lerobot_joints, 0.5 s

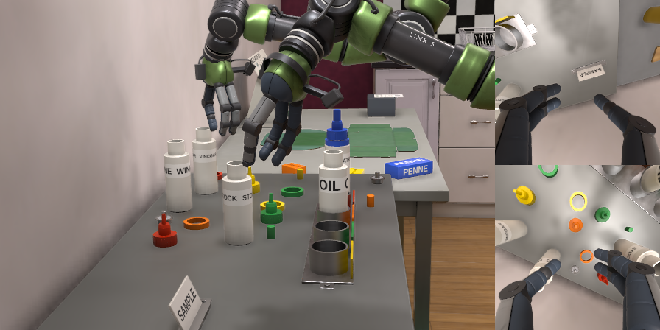R joints -5 22 83 -32 -83 -125, 632 -231 197, -3 2 -100, -60 80 4, 49, tips 0 -34 145, 12 33 147, -12 33 147. L joints -9 -9 124 -43 -85 -104, 483 241 243, 34 2 -94, 35 93 14, 49, tips 0 33 145, 12 -33 146, -12 -33 146. Torso joints 816. Base. Camera 341 1285 483, 15 -96 -23, -99 -15 -3
{"right_j1.pos": -4.5, "right_j2.pos": 21.8, "right_j3.pos": 82.7, "right_j4.pos": -31.7, "right_j5.pos": -83.3, "right_j6.pos": -124.7, "right_grip.pos": 39, "right_thumb_x.pos": 0.0, "right_thumb_y.pos": -33.8, "right_thumb_z.pos": 145.2, "right_index_x.pos": 11.5, "right_index_y.pos": 32.6, "right_index_z.pos": 146.6, "right_middle_x.pos": -11.5, "right_middle_y.pos": 32.8, "right_middle_z.pos": 146.6, "left_j1.pos": -9.3, "left_j2.pos": -9.2, "left_j3.pos": 124.5, "left_j4.pos": -42.8, "left_j5.pos": -85.4, "left_j6.pos": -104.2, "left_grip.pos": 39, "left_thumb_x.pos": 0.0, "left_thumb_y.pos": 33.4, "left_thumb_z.pos": 145.2, "left_index_x.pos": 11.5, "left_index_y.pos": -32.8, "left_index_z.pos": 146.3, "left_middle_x.pos": -11.5, "left_middle_y.pos": -32.8, "left_middle_z.pos": 146.3, "t1.pos": 815.8, "forward.pos": 0.0, "left.pos": 0.0, "turn_left.pos": 0.0}

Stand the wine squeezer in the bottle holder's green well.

{"right_j1.pos": -0.3, "right_j2.pos": 41.5, "right_j3.pos": 47.1, "right_j4.pos": -33.3, "right_j5.pos": -67.6, "right_j6.pos": -118.4, "right_grip.pos": 39, "right_thumb_x.pos": 0.0, "right_thumb_y.pos": -33.2, "right_thumb_z.pos": 146.0, "right_index_x.pos": 11.5, "right_index_y.pos": 32.7, "right_index_z.pos": 146.5, "right_middle_x.pos": -11.5, "right_middle_y.pos": 32.9, "right_middle_z.pos": 146.6, "left_j1.pos": -9.3, "left_j2.pos": -9.4, "left_j3.pos": 124.7, "left_j4.pos": -42.8, "left_j5.pos": -85.5, "left_j6.pos": -104.2, "left_grip.pos": 39, "left_thumb_x.pos": 0.0, "left_thumb_y.pos": 33.7, "left_thumb_z.pos": 145.2, "left_index_x.pos": 11.5, "left_index_y.pos": -32.0, "left_index_z.pos": 146.7, "left_middle_x.pos": -11.5, "left_middle_y.pos": -32.0, "left_middle_z.pos": 146.7, "t1.pos": 815.8, "forward.pos": 0.0, "left.pos": 0.0, "turn_left.pos": 0.0}
